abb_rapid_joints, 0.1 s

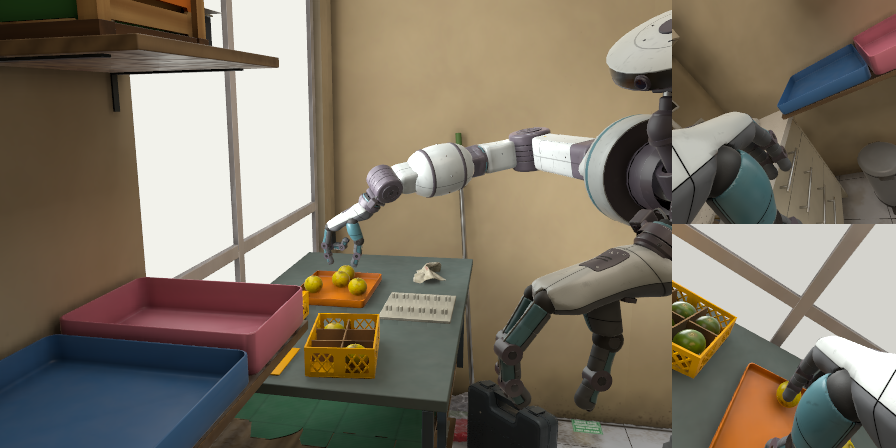R joints -31 94 50 100 60 -52 51, 688 -655 126, 2 -2 -100, 91 -42 3, 32, tips 21 22 153, 22 94 155, 9 54 93. L joints 132 106 -93 136 62 -62 44, 536 489 273, 21 3 -98, -97 -13 -21, 59, tips 21 -18 154, 34 -97 155, 9 -98 155. Torso joints 414. Base. Camera 788 1089 574, -5 -98 -19, -100 5 -2
T_ROB_R: MoveAbsJ [-31.2,93.6,50.2,100.4,60.1,-52.0,51.2], vmax, fine, tool0;
T_ROB_R: g_MoveTo 31.6;
T_ROB_R: Set_thumb [21.4,21.9,153.3];
T_ROB_R: Set_index [21.6,94.0,155.0];
T_ROB_R: Set_middle [8.8,53.9,92.9];
T_ROB_L: MoveAbsJ [131.8,105.8,-92.5,136.4,62.1,-61.6,44.4], vmax, fine, tool0;
T_ROB_L: g_MoveTo 59.4;
T_ROB_L: Set_thumb [20.8,-17.9,153.5];
T_ROB_L: Set_index [33.9,-97.4,154.5];
T_ROB_L: Set_middle [9.1,-98.1,154.6];
Set_torso [414.4];
Set_base [0.0,0.0,0.0];

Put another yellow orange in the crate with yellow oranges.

T_ROB_R: MoveAbsJ [-29.8,91.3,49.5,94.1,67.4,-47.0,36.8], vmax, fine, tool0;
T_ROB_R: g_MoveTo 31.4;
T_ROB_R: Set_thumb [21.3,22.2,153.3];
T_ROB_R: Set_index [21.6,93.7,155.0];
T_ROB_R: Set_middle [8.8,54.0,92.3];
T_ROB_L: MoveAbsJ [131.8,105.8,-92.5,136.4,62.1,-61.7,44.4], vmax, fine, tool0;
T_ROB_L: g_MoveTo 59.8;
T_ROB_L: Set_thumb [20.8,-18.0,153.6];
T_ROB_L: Set_index [33.9,-98.4,154.5];
